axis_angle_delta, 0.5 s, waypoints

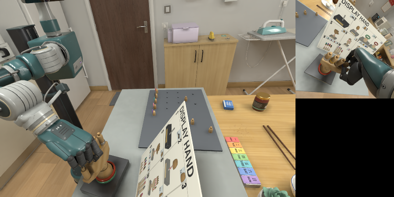R 314 -579 160, 0 -1 -100, 93 -36 1, 8, tips 17 31 106, 18 62 108, 7 45 64, -10 42 57, -22 41 52. Base. Camera 498 -838 513, -1 83 -55, 100 -5 -9

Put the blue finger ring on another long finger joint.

position: -0.1 0.0 0.0; rotation: -0.84 0.32 0.44 0.1; gripper: 1.0; thumb: 0.0 -0.2 0.0; index: 0.0 0.1 0.0; middle: 0.0 0.0 0.0; ring: 0.0 0.0 0.0; little: 0.1 -0.1 0.0
base: 0.0 0.0 0.0
